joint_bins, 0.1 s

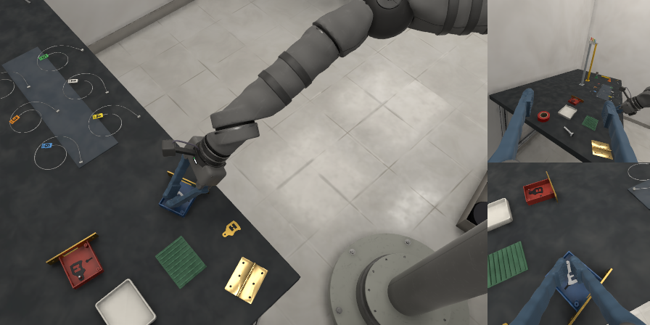R joints 83 7 -117 51 -102 32 15, 778 6 23, 54 32 -78, 52 -86 1, 5. L joints 36 99 -67 137 118 42 119, 506 362 274, 97 -24 -7, -24 -97 -1, 124. Camera 582 326 799, 6 -48 -87, -99 -12 0

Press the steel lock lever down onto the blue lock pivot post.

123 129 141 120 144 136 84 15 128 128 128 128 128 128 128 255
